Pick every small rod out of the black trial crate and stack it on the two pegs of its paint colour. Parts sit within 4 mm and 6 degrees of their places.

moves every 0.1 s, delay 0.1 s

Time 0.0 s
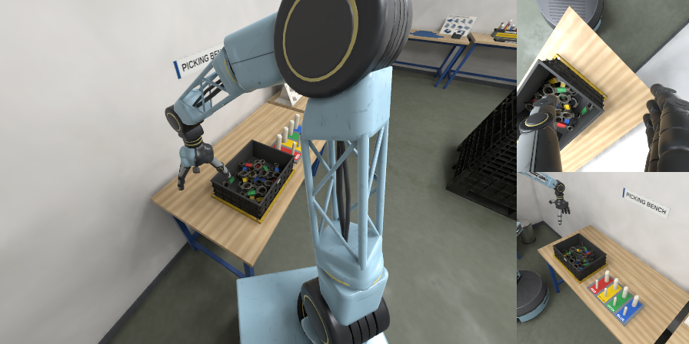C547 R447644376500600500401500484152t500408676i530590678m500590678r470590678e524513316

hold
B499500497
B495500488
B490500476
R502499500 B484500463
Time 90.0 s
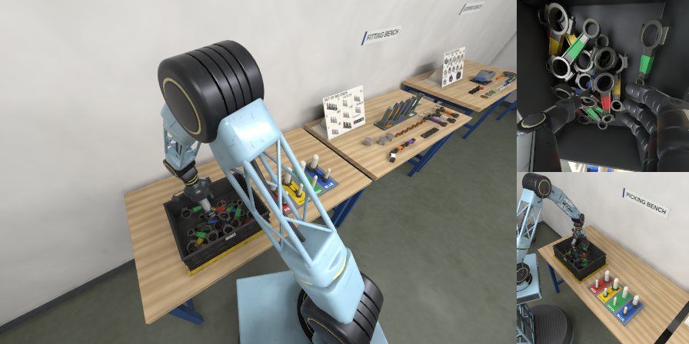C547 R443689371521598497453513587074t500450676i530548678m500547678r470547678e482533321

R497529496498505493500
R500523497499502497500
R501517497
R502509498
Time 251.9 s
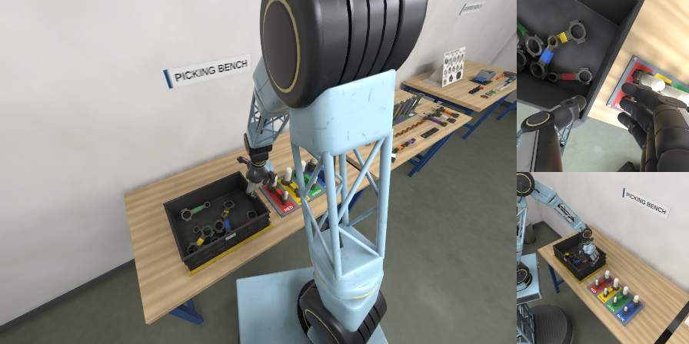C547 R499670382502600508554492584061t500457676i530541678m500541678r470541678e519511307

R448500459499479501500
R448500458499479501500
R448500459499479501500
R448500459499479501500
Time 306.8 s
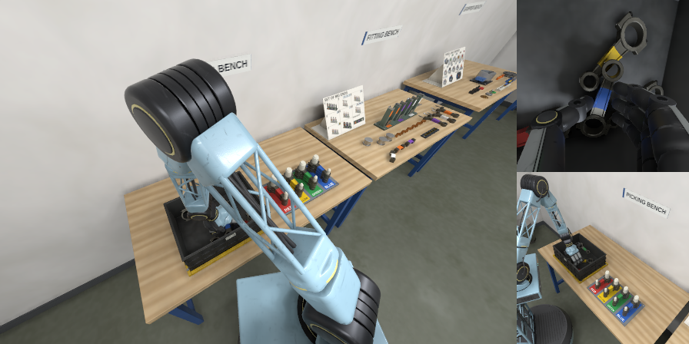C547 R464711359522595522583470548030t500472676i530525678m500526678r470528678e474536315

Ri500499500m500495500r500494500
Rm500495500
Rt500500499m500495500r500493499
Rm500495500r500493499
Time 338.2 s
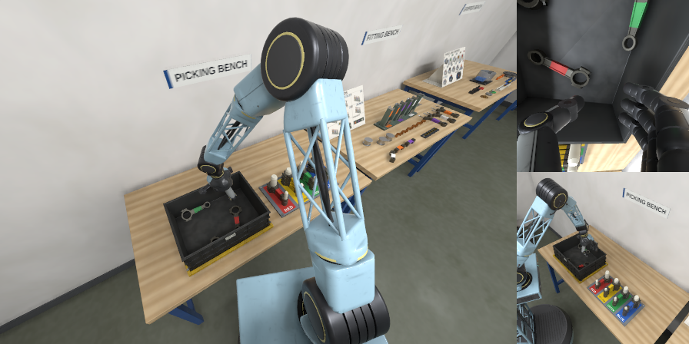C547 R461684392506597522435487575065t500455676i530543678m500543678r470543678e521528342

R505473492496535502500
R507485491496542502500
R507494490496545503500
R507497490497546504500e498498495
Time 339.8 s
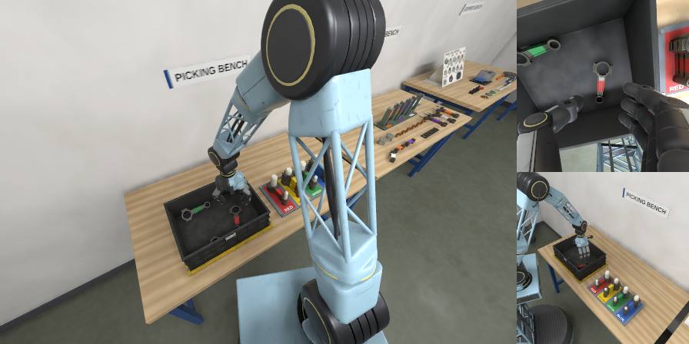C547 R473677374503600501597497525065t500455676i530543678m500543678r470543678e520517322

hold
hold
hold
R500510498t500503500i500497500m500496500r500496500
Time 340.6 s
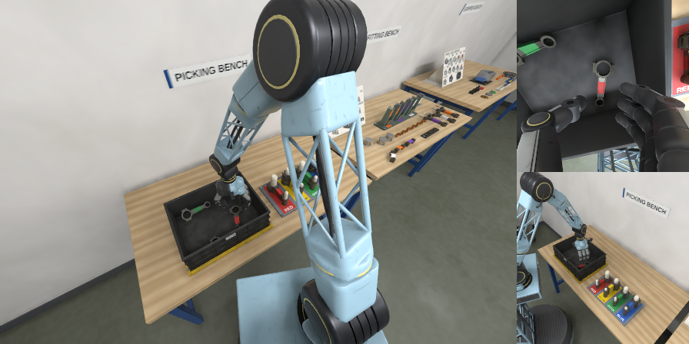C547 R473686373502600501597498525051t500461676i530535678m500535678r470535678e518519326

R501530495500502500500t500511498i500495499m500494499r500494499e484514515
R501530494t500502500i500498500m500497500r500497500e483515515
R501529494500501500500t500504500i500495500m500496500r500496500e483515514
R502528495501501500500t500504500i500498500m500498500r500498500e482515513
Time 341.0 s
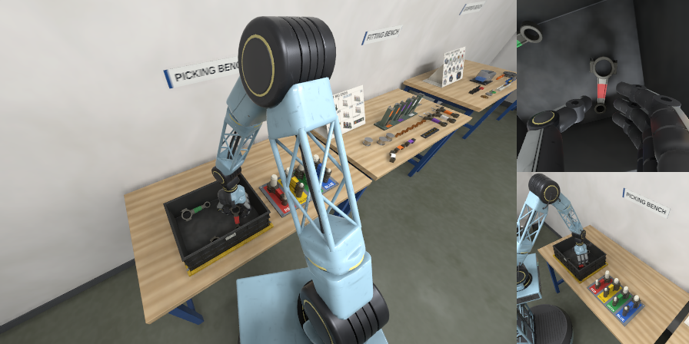C547 R474698370503600500597497522038t500468675i530530678m500529678r470529678e512525333

R501528495501502500500t500514496i500493498m500493498r500493498e482516512
R501526496t500501500i500499500m500499500r500499500
R501523497
R501520499500500500500t500494502m500503501
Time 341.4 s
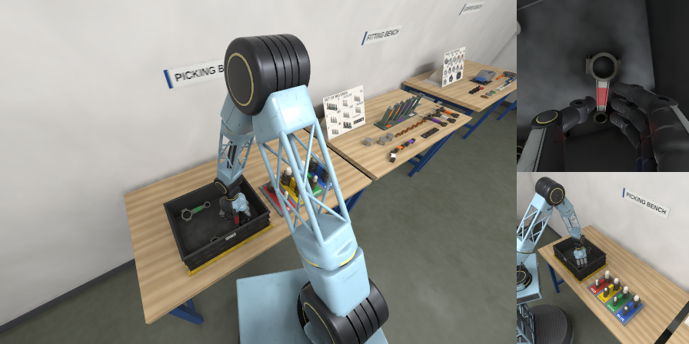C547 R474709369503600500598497521028t500475674i530526677m500526677r470526677e504532338

R501517500
R500511500
hold
hold
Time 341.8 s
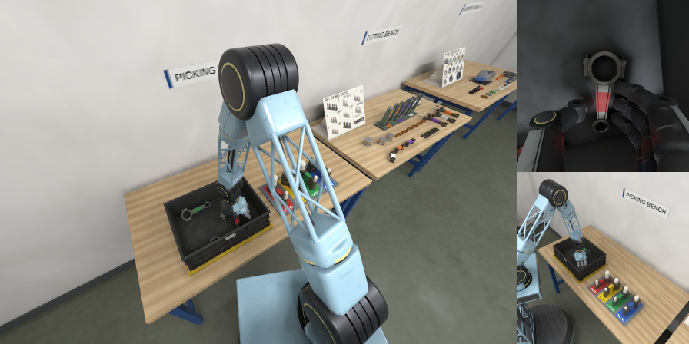C547 R474714369502600500598498521032t500472675i530528678m500528678r470527678e501536342

hold
Rt500497502
hold
Rt500496502
Rt500496502
Rt500499501i500499500m500499500r500499500
Rt500503501i500496500m500495500r500495500
hold
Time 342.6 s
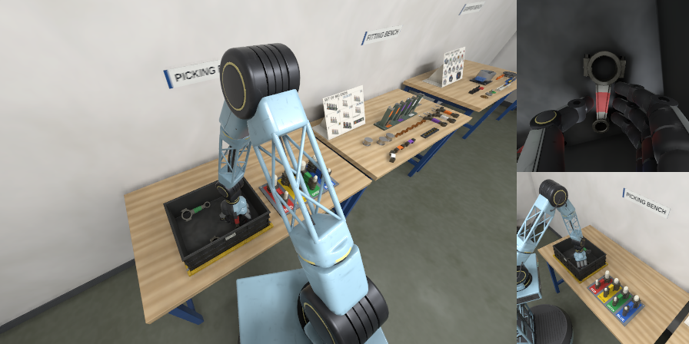C547 R474714369502600500598498521032t500472675i530528678m500528678r470527678e501536342

Rt500503501i500496500m500495500r500495500
Rt500504500i500496500m500495500r500495500
Rt500504500i500496500m500495500r500495500
R502505500t500505500i500501500m500499500r500495500
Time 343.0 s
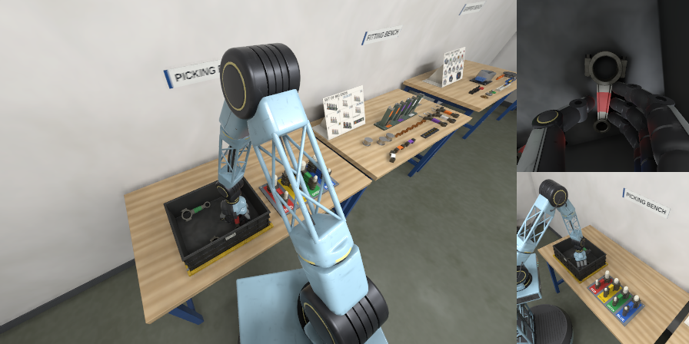C547 R474714369501600500598499521025t500474676i530523678m500522678r470521678e501536342

Rm500501500r500495500
Ri500502500r500495500
Rt500505500r500501500
Rt500504499i500498500m500497499r500498499
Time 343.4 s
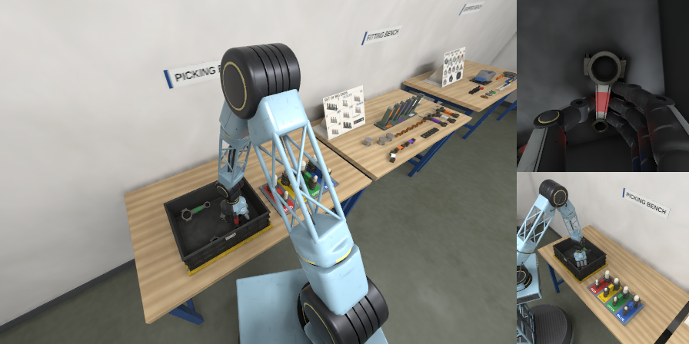C547 R473714369501600500598499521023t500475676i530524678m500521678r470516678e502536342

Rt500514495i500493498m500492497r500493497
Rt500523490i500488496m500487496r500487495
Rt500525489i500488496m500488496r500486495
R503502500
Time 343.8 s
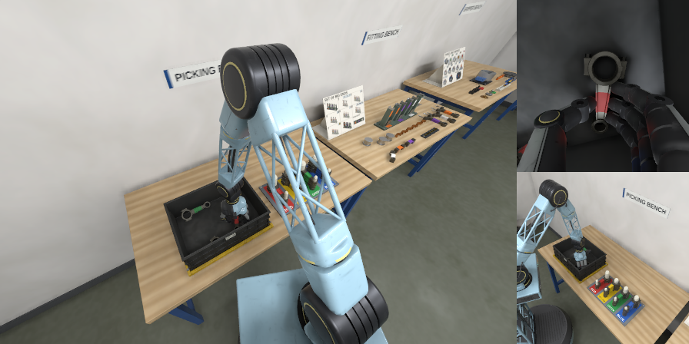C547 R473714369501600500598499521017t500477675i530521677m500518677r470515678e502536342

R503495500
R501485500
R498471500m500488496
R497460499
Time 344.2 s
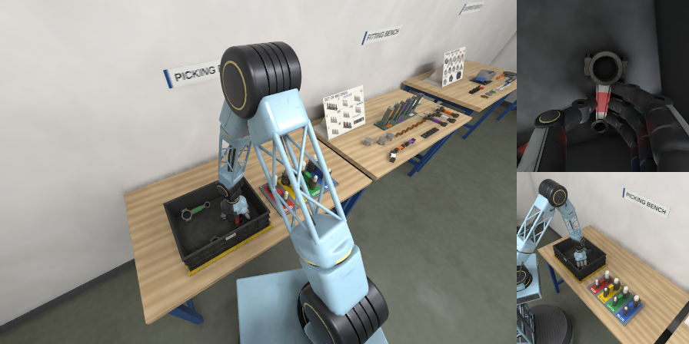C547 R474712368502600500598498520017t500479674i530521677m500518677r470515678e502534340

R497451500e527471474
R496446500
R496444500
R495447499
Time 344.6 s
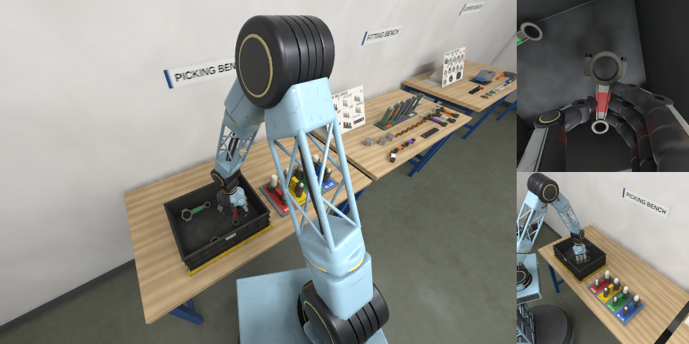C547 R473694368503600501598497520016t500479674i530521678m500518677r470515678e512523330

R496457500499500501500
R497469501
R498483501
R499493500
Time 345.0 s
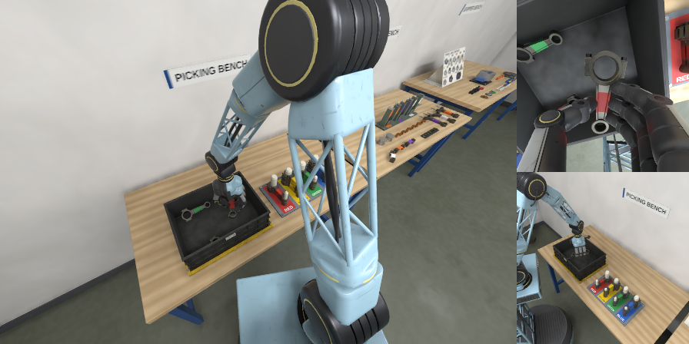C547 R471676368502600500598498520016t500479674i530521678m500518677r470515678e520515319

hold
Rt500522491i500488495m500487495r500486494
hold
hold
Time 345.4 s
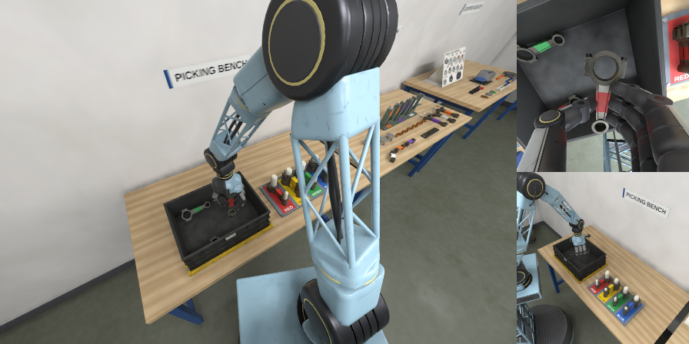C547 R471675368502600500598498520016t500479674i530521678m500518677r470515678e521514318

R511497507501499499500
R522494514501497499500
R535492522501494498500
R543493527501492498500e521498504
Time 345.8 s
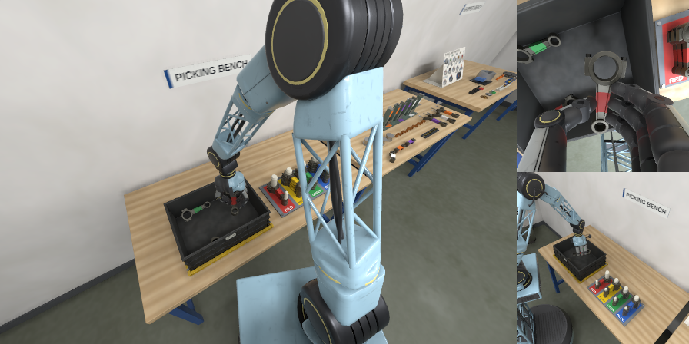C547 R475674371503600500597497522017t500478675i530521677m500518677r470515678e523514318

R548497531502490498500e522500507
R551499532502489498500e521501509
R551501531502488497500e519502509
R550502531502488497500
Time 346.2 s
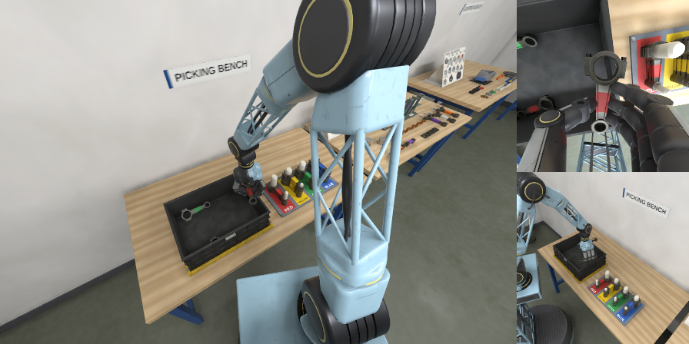C547 R494672383505600503593494535016t500478675i530521677m500518677r470515678e531514320

R549504531502489498500
R548505530502490498500
R544508528502492499500
R540511525501494499500
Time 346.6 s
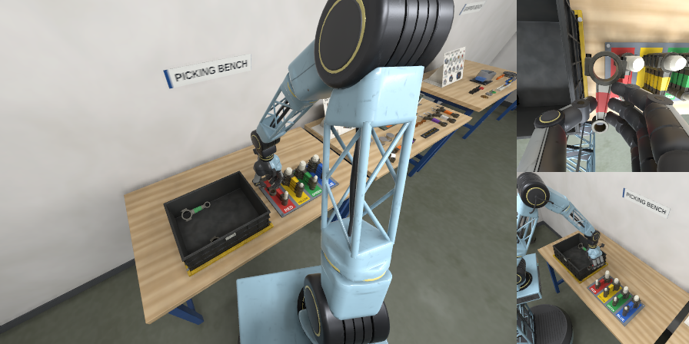C547 R514674396507600505586491550016t500478675i530521677m500518677r470515678e539515325

R533513521501496499500
R526511516501497499500
R514506508
R506501503
